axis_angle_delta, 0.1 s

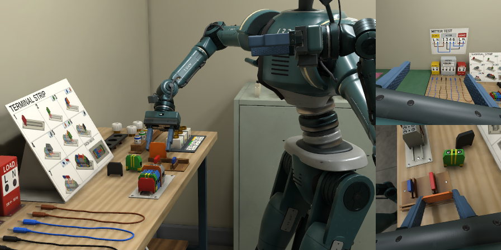R 381 -301 51, 31 56 -77, 87 -49 0, 55. L 371 465 457, 91 -41 -7, -41 -87 -26, 110. Base. Camera 841 1571 602, -28 -93 -24, -96 29 -2

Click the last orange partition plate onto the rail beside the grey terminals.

right position: 0.2 0.7 2.5; rotation: -0.46 -0.84 -0.28 0.1; gripper: 4.5
left position: 0.0 0.0 0.0
base: 0.0 0.0 0.0
